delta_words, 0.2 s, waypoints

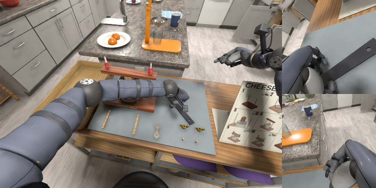R 341 329 459, -58 72 38, 55 0 83, 0, tips 21 44 80, 17 47 124, 6 43 75, -10 40 66, -22 39 60. L 208 574 391, -4 100 8, -89 0 -45, 24, tips 16 -19 106, 16 -74 107, 6 -43 73, -10 -40 66, -21 -39 59. Base. Head 2 51. Camera 598, 0 77 63, 100 0 0

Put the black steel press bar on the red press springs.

R right 0 ccw 1t500500500i500501501m500500500r500500500l500500500 L down 14 near 1 tipnear 1 ccw 1 tipright 1 open 1t500500500i500499500m500500500r500500501l500500501 B501500500 E500500
